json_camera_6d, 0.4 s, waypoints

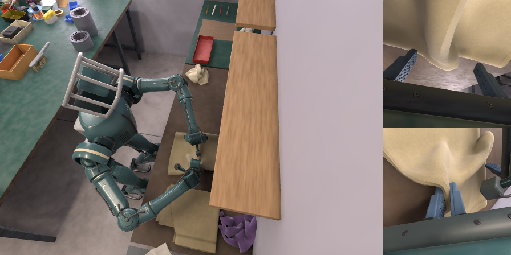R 25 198 1135, 12 -17 98, 13 -97 -19, 11. L 26 55 1246, 3 0 100, -100 -6 3, 100. Base. Camera 1929, 0 -53 -85
{"right": {"position": [0.025, 0.198, 1.135], "rotation": [-0.984, -0.153, 0.097, 0.133, -0.974, -0.186], "gripper": 0.011}, "left": {"position": [0.026, 0.055, 1.246], "rotation": [-0.058, 0.998, 0.002, -0.998, -0.058, 0.034], "gripper": 0.100}, "base": [0.000, 0.000, 0.000]}

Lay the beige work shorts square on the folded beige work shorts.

{"right": {"position": [0.025, 0.198, 1.135], "rotation": [-0.984, -0.152, 0.097, 0.132, -0.974, -0.186], "gripper": 0.006}, "left": {"position": [0.026, 0.072, 1.274], "rotation": [-0.060, 0.998, 0.001, -0.998, -0.060, 0.035], "gripper": 0.100}, "base": [0.000, 0.000, 0.000]}
